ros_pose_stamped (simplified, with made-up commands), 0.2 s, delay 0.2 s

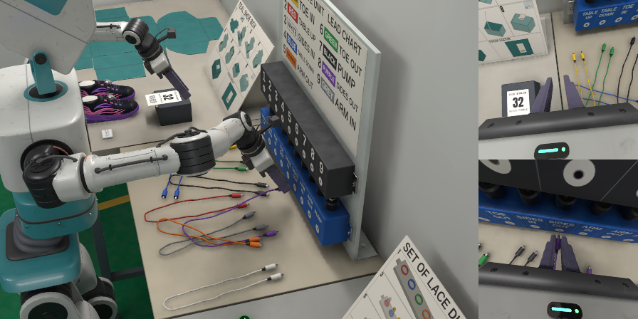R 643 -72 925, 50 -1 -86, -2 -100 0, 13. L 464 361 1021, 50 -1 -86, -2 -100 0, 27. Base. Camera 144 -1413 2047, 22 78 -58, 96 -28 -2
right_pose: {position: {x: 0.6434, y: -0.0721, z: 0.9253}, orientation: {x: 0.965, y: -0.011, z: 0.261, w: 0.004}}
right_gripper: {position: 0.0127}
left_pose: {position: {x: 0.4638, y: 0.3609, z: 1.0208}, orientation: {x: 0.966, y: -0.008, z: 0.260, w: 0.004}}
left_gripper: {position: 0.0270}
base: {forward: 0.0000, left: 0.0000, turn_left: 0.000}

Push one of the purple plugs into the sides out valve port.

right_pose: {position: {x: 0.6618, y: -0.0733, z: 0.9218}, orientation: {x: 0.963, y: -0.011, z: 0.270, w: 0.004}}
right_gripper: {position: 0.0000}
left_pose: {position: {x: 0.4640, y: 0.3608, z: 1.0209}, orientation: {x: 0.966, y: -0.008, z: 0.260, w: 0.004}}
base: {forward: 0.0001, left: 0.0000, turn_left: 0.000}
